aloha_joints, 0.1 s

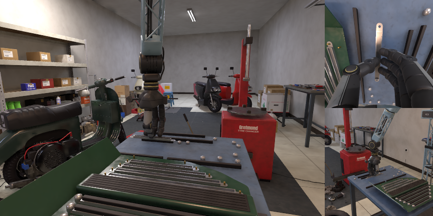R joints 3 83 -26 87 69 27 26, 672 -246 899, 1 -1 -100, -14 -99 0, 1, tips 0 -10 174, 30 8 175, 0 14 178, -30 9 176. Torso joints 916. Camera 524 501 1142, 14 -97 -18, -99 -13 -2
[0.047, 1.450, -0.445, 1.511, 1.204, 0.470, 0.452, 0.00, 0.000, -0.010, 0.174, 0.030, 0.008, 0.175, 0.000, 0.014, 0.178, -0.030, 0.009, 0.176, 0.916]

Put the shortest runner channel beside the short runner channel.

[0.007, 1.412, -0.382, 1.614, 1.270, 0.392, 0.401, 0.00, 0.000, 0.009, 0.164, 0.030, -0.005, 0.168, 0.000, 0.014, 0.178, -0.030, -0.004, 0.169, 0.917]
